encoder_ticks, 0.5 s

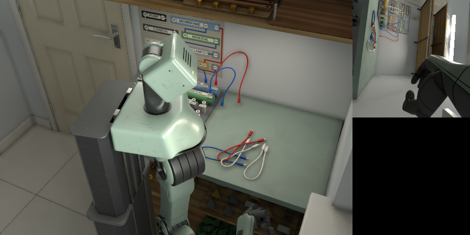R joints 46 -16 133 109 -111 -116, 354 64 187, 75 62 -23, -46 74 49, 10, tips 22 35 129, 23 77 130, 8 52 90, -13 48 80. Torso joints 582. Base. Camera 286 -697 1249, -22 73 -65, 97 25 -4
2571,1861,3564,3290,787,730,10,22,35,129,23,77,130,8,52,90,-13,48,80,582,0,0,2048

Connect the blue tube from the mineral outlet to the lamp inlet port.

2572,1861,3564,3290,787,730,10,22,35,129,23,77,130,7,53,89,-13,48,80,582,8,1,2191
